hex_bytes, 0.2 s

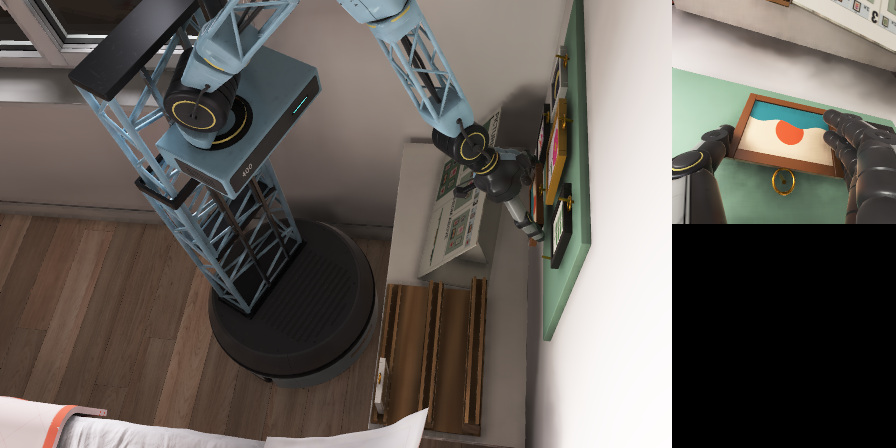R 242 1260 733, 55 83 -6, -2 9 100, 120, tips 0 -78 177, 30 61 180, 0 65 179, -30 87 176. Camera 1674, -12 86 49, 99 14 0

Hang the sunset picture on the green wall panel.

7E67F586B8008008004F9800800800800800800800800800800800800
